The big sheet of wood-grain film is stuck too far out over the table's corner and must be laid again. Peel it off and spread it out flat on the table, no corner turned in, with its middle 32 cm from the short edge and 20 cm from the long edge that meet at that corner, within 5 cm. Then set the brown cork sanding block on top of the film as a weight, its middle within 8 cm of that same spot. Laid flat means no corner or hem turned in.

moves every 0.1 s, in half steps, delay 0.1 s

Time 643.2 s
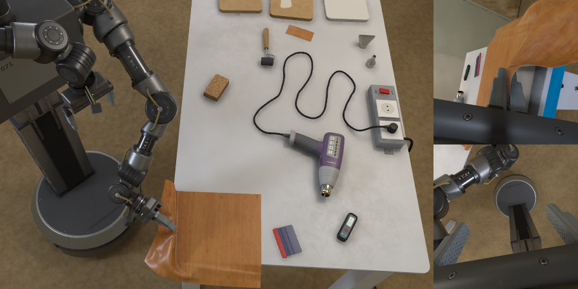C560 R426767424500600500427500432110e361677409 L481869380581534453462593502002e468805459

L570426498
L568426498499500494500
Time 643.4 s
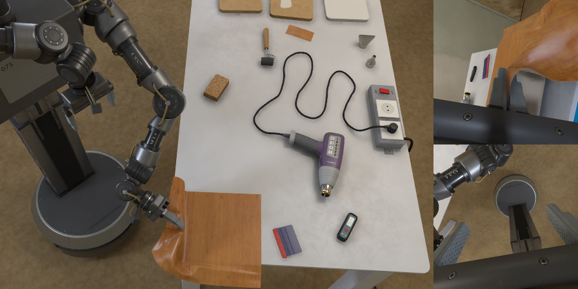C560 R425767424500600500427500432110e361677409 L488862380582532453464593501002e474801461

L570428500499500494500
L570430500
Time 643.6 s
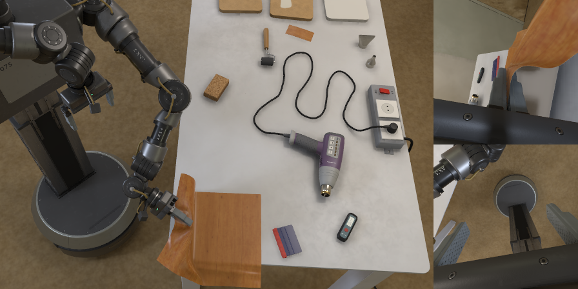C560 R425767424500600500427500432110e361677409 L495854380583531453466594501002e479796463

L568432500499500496500
L568430500
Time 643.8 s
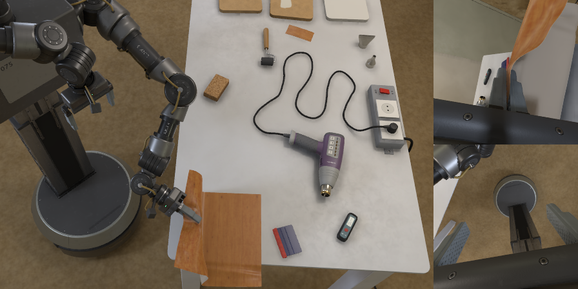C560 R425767424500600500427500432110e361677409 L503848380583530453467594501002e483792465

L566428499499500496500
L566428499501500494500
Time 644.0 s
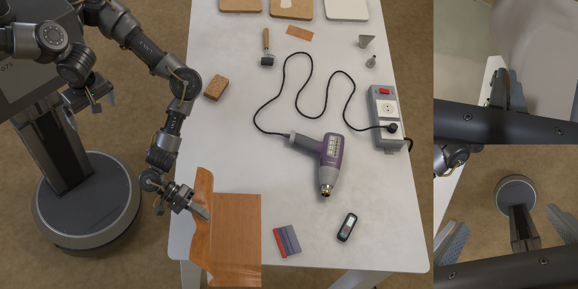C560 R425767424500600500427500432110e361677409 L509841380583529453468595501002e487788468

L566430499
L568430500499500496500
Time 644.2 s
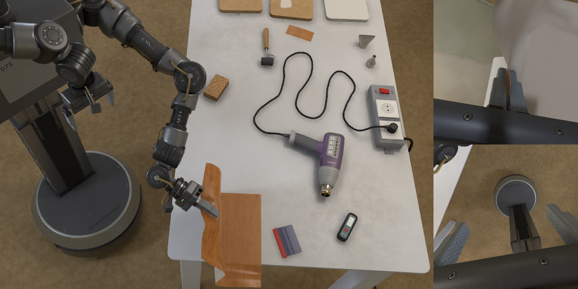C560 R425767424500600500427500432110e361677409 L516834379584528453469595501002e490784471

L568430500499500496500
L566430499499500494500
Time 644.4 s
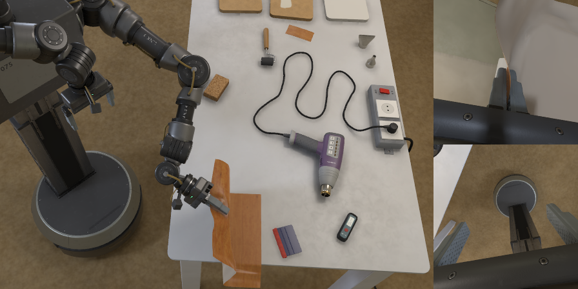C560 R425767424500600500427500432110e361677409 L521828379584527453470595501002e493781473

L564428501
L563426503499500496500e517458516
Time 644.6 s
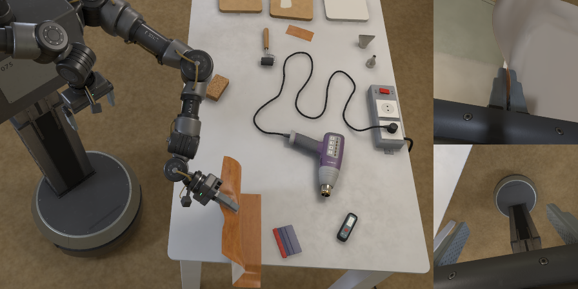C560 R425767424500600500427500432110e361677409 L530820379585525453472596501002e495777475

L555422503499500496500e515460516
L540414505e514460518
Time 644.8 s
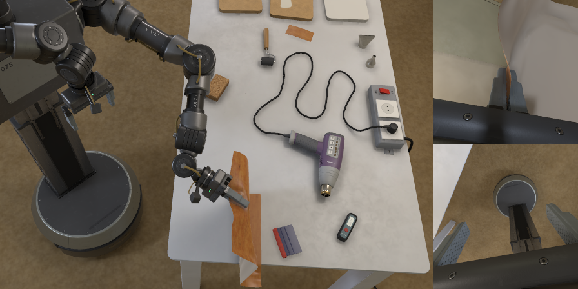C560 R425767424500600500427500432110e360677409 L536812379585524453473596501002e496773477

L522408509
L509404512
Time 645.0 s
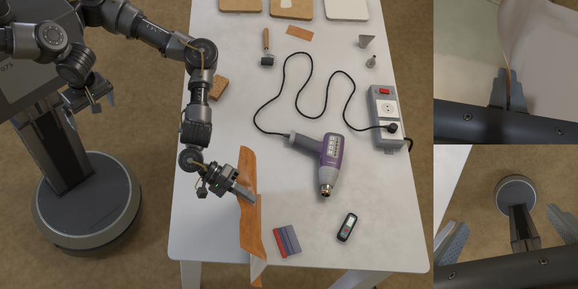C560 R425767424500600500427500432110e360677409 L540806380585524453474596501002e498769479

L507406522
L510412535500500502500
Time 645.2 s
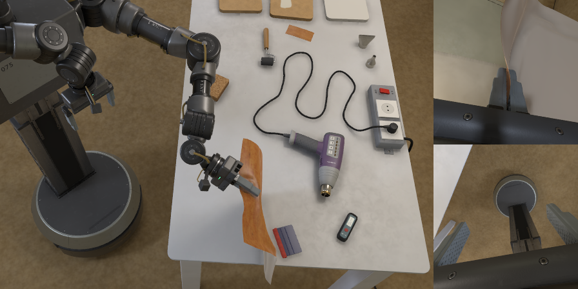C560 R425767424500600500427500432110e360677409 L541794381585524453474596501002e499766481

L519436558499498506500
L529468585500498510500e524506573
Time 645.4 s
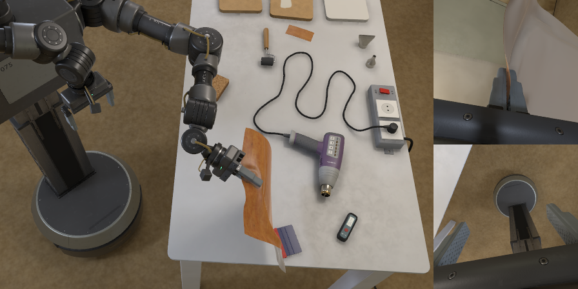C560 R425767424500600500427500432110e360677409 L542785386585525453473596501002e501765485

L535498605501498513500
L537508614501496515500
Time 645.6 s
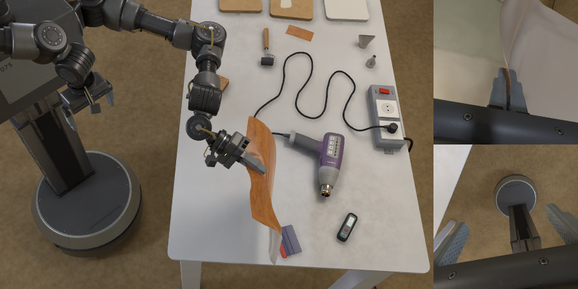C560 R425767424500600500427500432110e360677409 L545783395584528453469595500002e503766492

L537514614500496516500
L535512611500496516500
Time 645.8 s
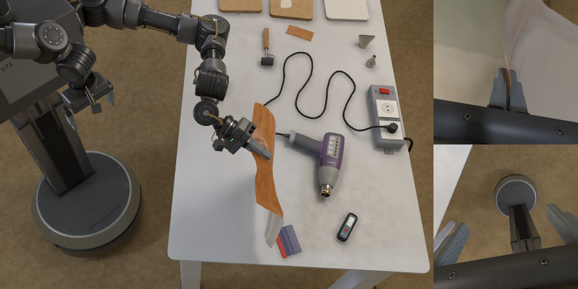C560 R426767424500600500427500432110e360677409 L549784407583532454464593500002e506768502

L533512611501498515500e505498594
L533512611501498515500e502490595
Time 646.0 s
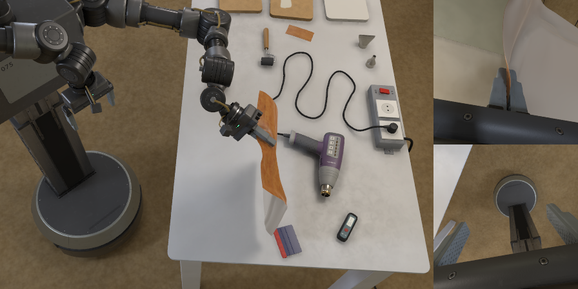C560 R426767424500600500427500432110e360677409 L552785415582536455460592500002e507769511

L532512600501498515500e498488586
L525510578501498513500
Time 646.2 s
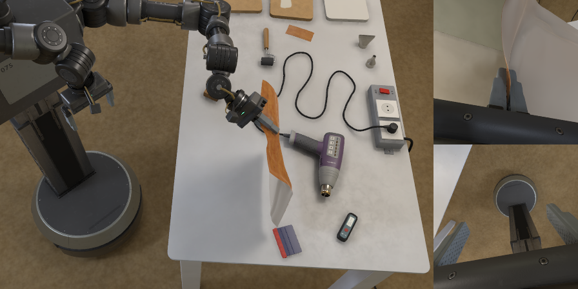C560 R425767424500600500427500432110e360678410 L555786426580539456456590500002e507768521

L516508547500498508500
L508504520
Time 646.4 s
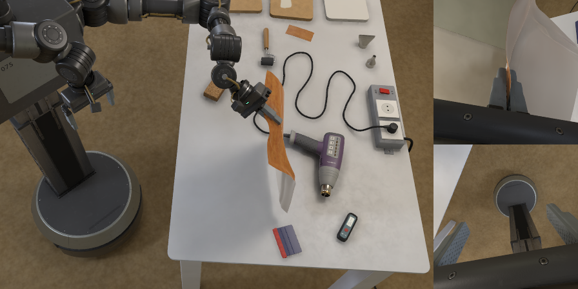C560 R425767425500600500427500432110e360677409 L558787436579544456451587499002e507768528

hold
hold
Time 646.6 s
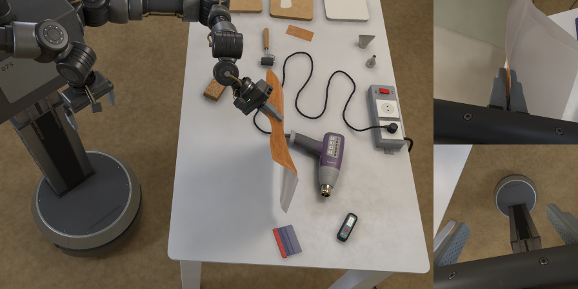C560 R426767424500600500427500432110e360677409 L559788438578545456450587499002e507767531

hold
hold
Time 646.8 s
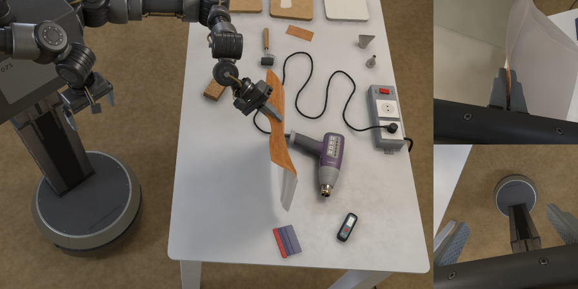C560 R425767424500600500427500432110e360677409 L559787437578545457450587499002e507767531

hold
hold
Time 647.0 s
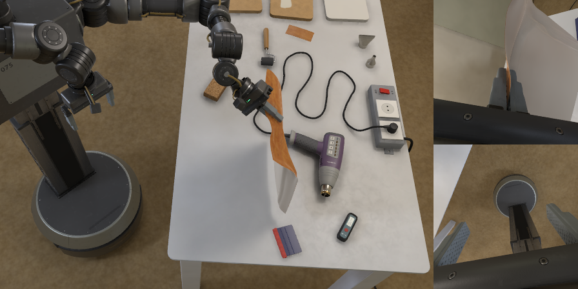C560 R425767424500600500427500432110e360677409 L559787437578545457450587499002e507767531

L499500498
hold
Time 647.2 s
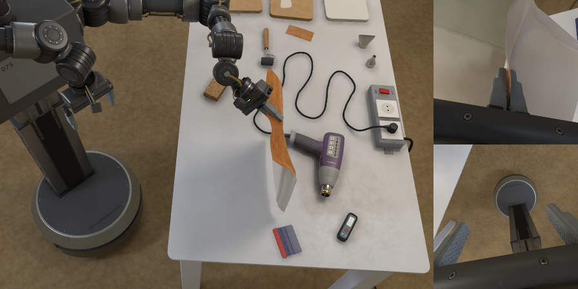C560 R425767424500600500427500432110e360677410 L559787438578545457450587499002e507767531

hold
hold
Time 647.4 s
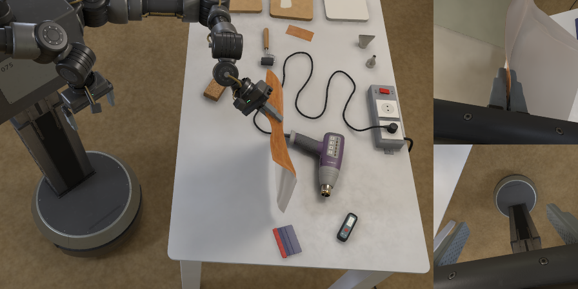C560 R425767424500600500427500432110e360677410 L559787437578545457450587499002e507767531

hold
hold
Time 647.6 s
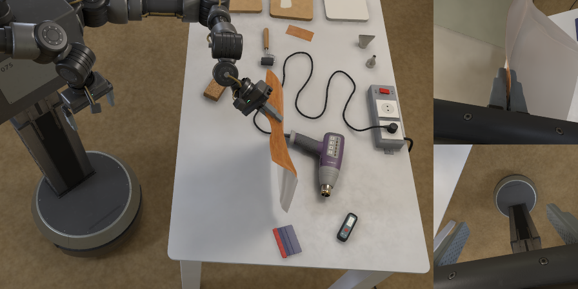C560 R425767424500600500427500432110e360677410 L559787437578545457450587499002e507767531

hold
hold
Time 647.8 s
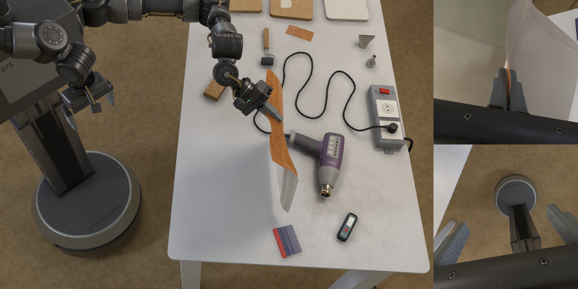C560 R425767424500600500427500432110e360677409 L559788437578545457450587499002e507767531

hold
hold
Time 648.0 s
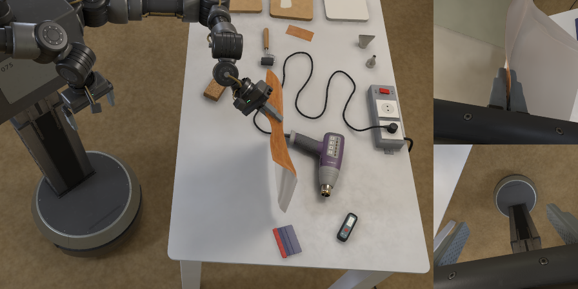C560 R425767424500600500427500432110e360677409 L559788437578545457450587499002e507767531

hold
hold
